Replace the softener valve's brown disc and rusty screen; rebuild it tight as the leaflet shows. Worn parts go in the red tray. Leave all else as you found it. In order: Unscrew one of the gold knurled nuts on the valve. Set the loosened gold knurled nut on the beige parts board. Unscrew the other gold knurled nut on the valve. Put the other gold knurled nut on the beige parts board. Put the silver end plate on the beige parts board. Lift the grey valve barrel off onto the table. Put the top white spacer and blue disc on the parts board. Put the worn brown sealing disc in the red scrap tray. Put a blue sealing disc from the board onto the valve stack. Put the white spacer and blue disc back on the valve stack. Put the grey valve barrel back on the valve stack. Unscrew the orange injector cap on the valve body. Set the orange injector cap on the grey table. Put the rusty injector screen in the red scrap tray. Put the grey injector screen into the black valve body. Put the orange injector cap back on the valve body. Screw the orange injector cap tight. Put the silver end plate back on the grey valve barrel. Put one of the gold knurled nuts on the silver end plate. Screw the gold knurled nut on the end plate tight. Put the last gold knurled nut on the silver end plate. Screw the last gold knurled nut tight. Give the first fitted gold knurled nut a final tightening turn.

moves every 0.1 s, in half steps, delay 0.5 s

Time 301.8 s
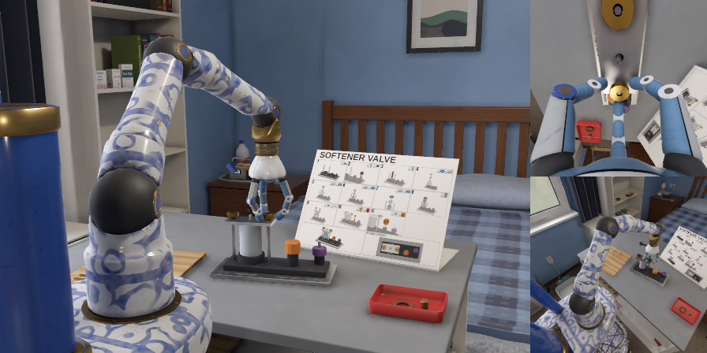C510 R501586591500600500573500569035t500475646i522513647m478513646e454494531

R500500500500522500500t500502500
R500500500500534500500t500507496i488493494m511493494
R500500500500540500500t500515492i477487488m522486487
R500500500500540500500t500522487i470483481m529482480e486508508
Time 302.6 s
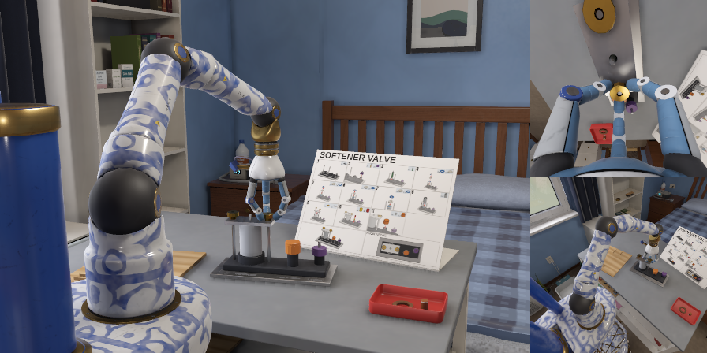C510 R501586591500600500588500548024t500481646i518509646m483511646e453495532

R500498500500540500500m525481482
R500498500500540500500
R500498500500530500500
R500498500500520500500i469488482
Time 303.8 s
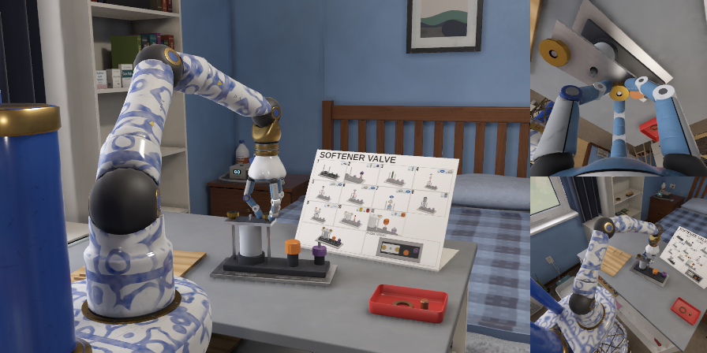C510 R501586591500600500599501484023t500482646i518508646m484511646e449498535

hold
hold
hold
hold
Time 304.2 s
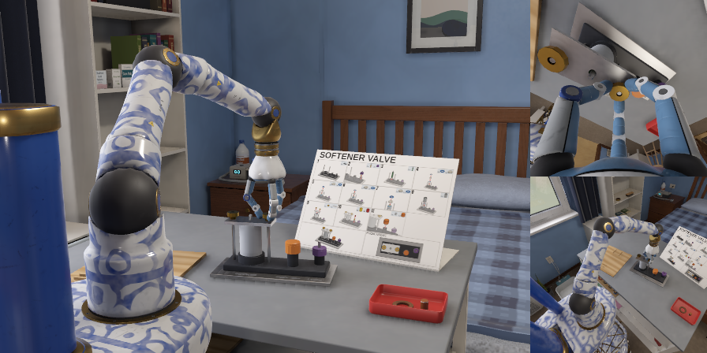C510 R501586591500600501597501474023t500482646i518509646m483511646e448498535

R500498500500500500500t500517491i476489486m521485486
Rt500507497i490496496m508493496
R500500500500500500500t500499500i500501500m499500500
Rt500499500i501501500m499500500
Rt500498500i501501500m499501500
R500496500t500498500i501501500m499501500
R499482498t500495500i504503500m496502500
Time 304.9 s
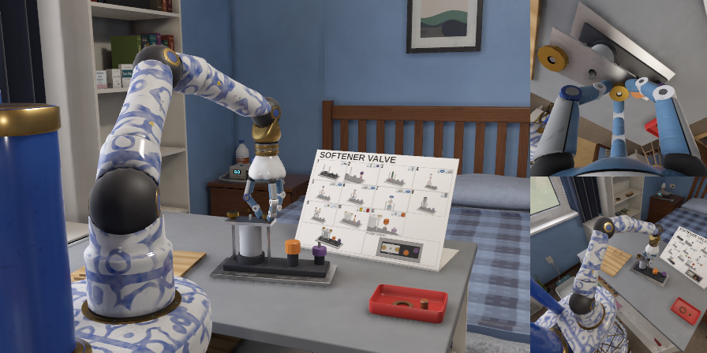C510 R501586591500600501598500478024t500481646i518509646m482511646e449498535

R499466498t500489500i510506500m490505500
R499452496500498500500t500484500i513508500m486507500
R497446490500490500500t500483500i515509500m485508500
R490450477500462500500i510506500
R486458465500434500500
R483466455497410500500
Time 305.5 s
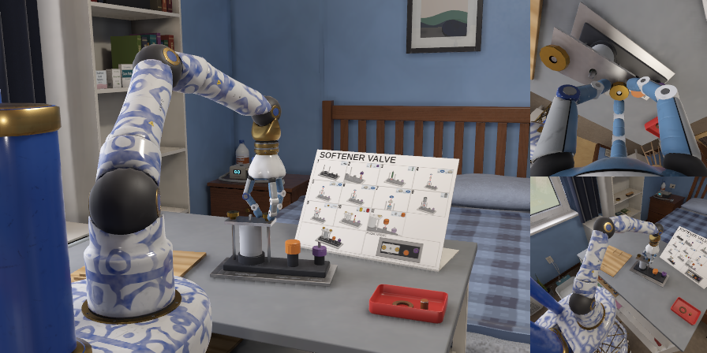C510 R501585591500600501598500478030t500478646i520511646m480512646e448497534

R482470451497392500500
R482474451498386501500e503456442
R481474449498384501500e503460442
R481476449497386500500
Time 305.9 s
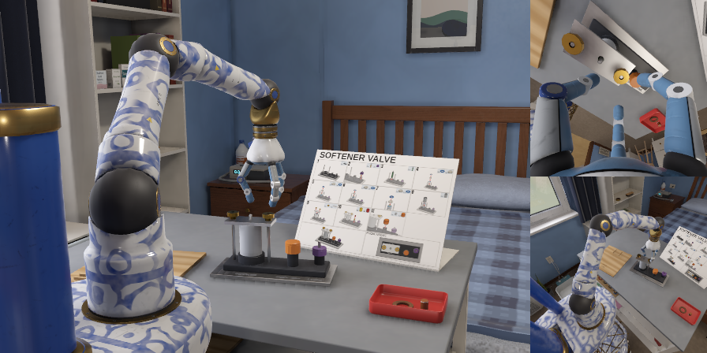C510 R499574588500600501600500497067t500458646i536520647m464521647e448489527

R481476449498384501500
R481478449498386501500
R481478449497386500500
R481478449497388500500
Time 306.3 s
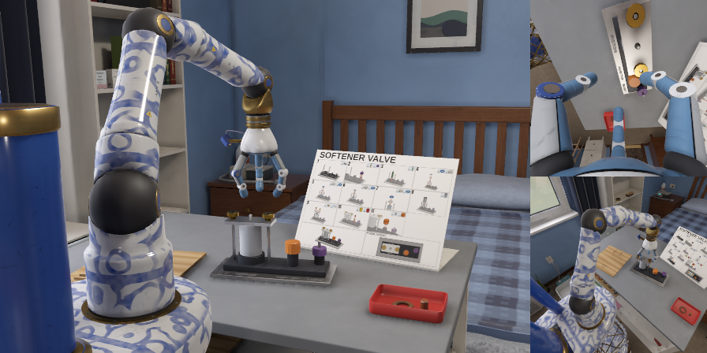C510 R496568579500600501579499561069t500458646i537521646m463521646e448481517

R482478451498398501500
R485482461498422501500
R489486473498450501500
R495494486498476501500
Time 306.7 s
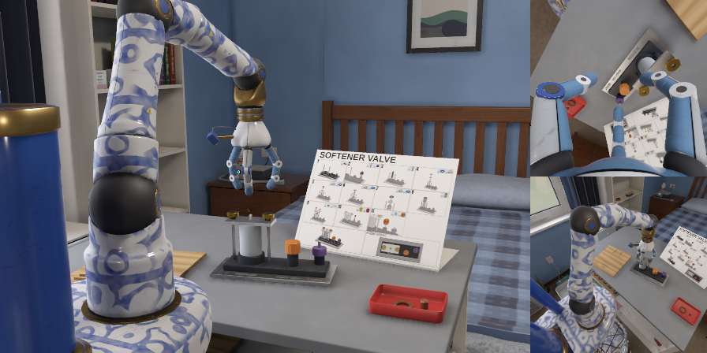C510 R492563566500600501495499600070t500458646i537521646m463521646e450472500

hold
R500500500
hold
hold
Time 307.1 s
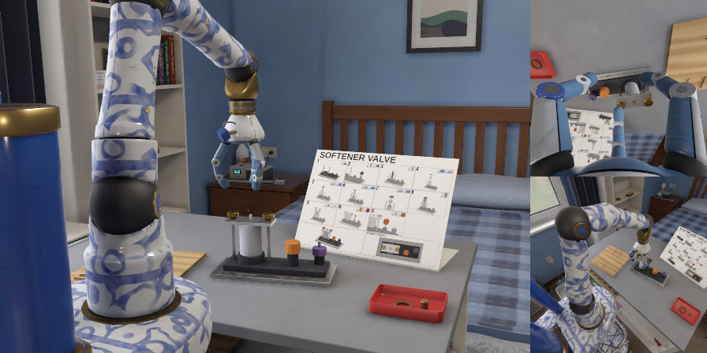C510 R488558557500600501434499575070t500458646i537521646m463521646e450468489

hold
hold
hold
hold
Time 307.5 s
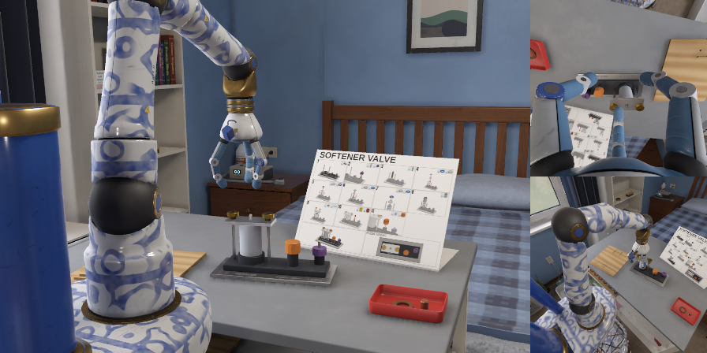C510 R488558556500600500430500571070t500458646i537521646m463521646e450468489

hold
hold
hold
hold
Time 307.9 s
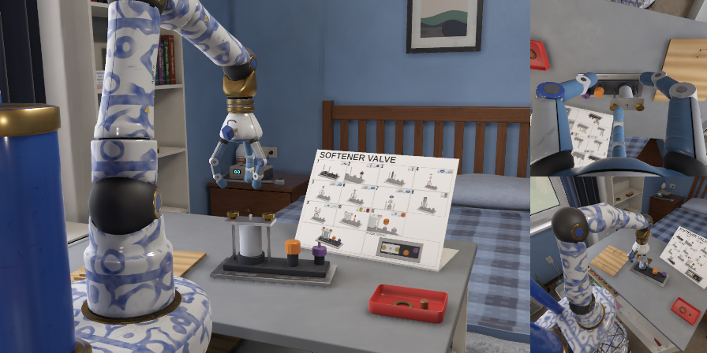C510 R488558556500600500430500571070t500458646i537521646m463521646e450468489

hold
hold
hold
hold
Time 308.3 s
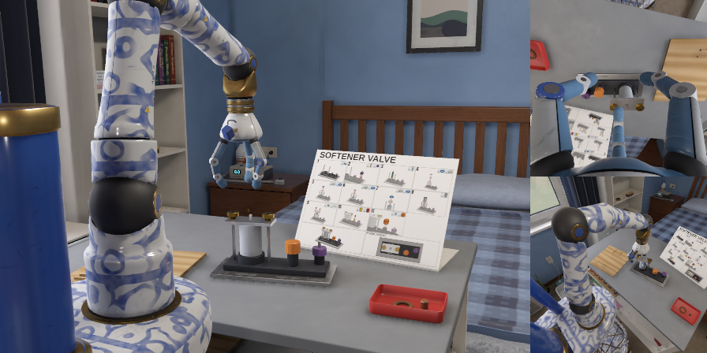C510 R488558556500600500430500571070t500458646i537521646m463521646e450468489

done
